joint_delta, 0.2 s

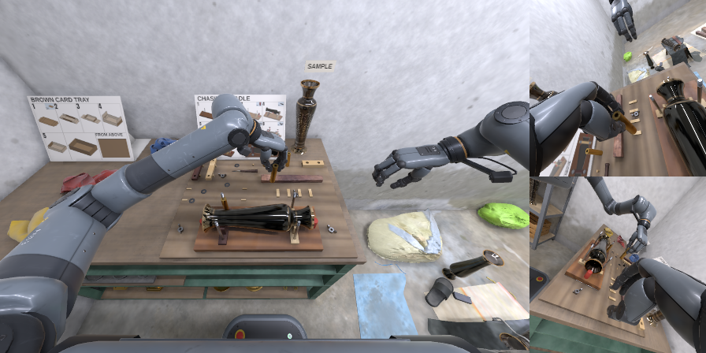R joints 1 85 8 104 133 -79 -67, 462 -352 219, 4 23 -97, 17 96 23, 30, tips 16 24 123, 26 71 124, 6 70 125, -13 40 67. L joints 54 41 -44 114 72 -72 3, 530 -27 214, 0 -3 -100, -37 93 -3, 2, tips 16 -37 123, 25 -63 126, 6 -49 122, -14 -43 56. Torso joints 627. Base. Head 0 47. Camera 130 0 602, 68 0 -73, 0 -100 0

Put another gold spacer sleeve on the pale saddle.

R499500501501500501500499t500500500i500500500m500500500r500500500 L502498509567532476507498t504482494i499516495m500502499r500500500 B500500500
